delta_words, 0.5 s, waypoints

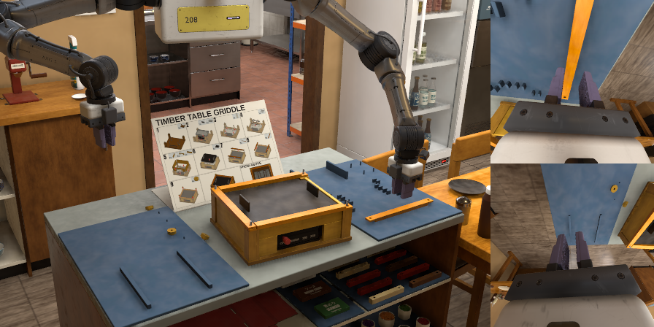R -351 515 1390, 0 100 0, 78 0 63, 15. L 476 767 1625, 0 100 1, 51 1 -86, 28. Base. Camera 846, 0 38 92, 100 0 0

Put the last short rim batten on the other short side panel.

R right 0 L down 56 away 1 tipnear 1 B500500500
